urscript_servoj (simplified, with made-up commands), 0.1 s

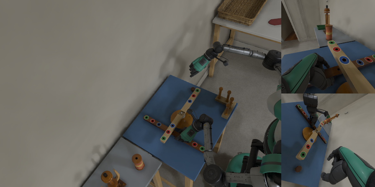R joints 67 65 -45 90 98 -62 -62, 600 -311 202, 43 -7 -90, 32 94 9, 28, tips 15 17 124, 15 76 125, 6 44 74, -10 40 66, -21 39 60. L joints 67 16 -82 88 14 -105 157, 577 54 24, 57 -11 -81, -18 -98 0, 19, tips 15 -23 124, 15 -70 125, 6 -43 74, -10 -40 65, -21 -39 59. Torso joints 230. Base. Camera 314 674 1401, 36 -48 -80, -89 -43 -15
right: servoj([1.1709, 1.1275, -0.7884, 1.5751, 1.7044, -1.0860, -1.0899])
right: rq_move(181)
right: set_thumb([0.015, 0.017, 0.124])
right: set_index([0.015, 0.076, 0.125])
right: set_middle([0.006, 0.044, 0.074])
right: set_ring([-0.010, 0.040, 0.066])
right: set_little([-0.021, 0.039, 0.060])
left: servoj([1.1756, 0.2820, -1.4390, 1.5358, 0.2415, -1.8326, 2.7351])
left: rq_move(204)
left: set_thumb([0.015, -0.023, 0.124])
left: set_index([0.015, -0.070, 0.125])
left: set_middle([0.006, -0.043, 0.074])
left: set_ring([-0.010, -0.040, 0.065])
left: set_little([-0.021, -0.039, 0.059])
set_torso([0.230])
set_base([0.000, 0.000, 0.0000])

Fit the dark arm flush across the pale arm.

right: servoj([1.1713, 1.1261, -0.7888, 1.5735, 1.7041, -1.0865, -1.0902])
right: set_little([-0.022, 0.040, 0.059])
left: servoj([1.1690, 0.2679, -1.4418, 1.4974, 0.2328, -1.8052, 2.7342])
left: rq_move(208)
left: set_thumb([0.015, -0.025, 0.125])
left: set_index([0.015, -0.067, 0.126])
left: set_middle([0.006, -0.043, 0.075])
left: set_ring([-0.010, -0.040, 0.067])
left: set_little([-0.021, -0.039, 0.060])
set_base([0.000, 0.000, -0.0002])
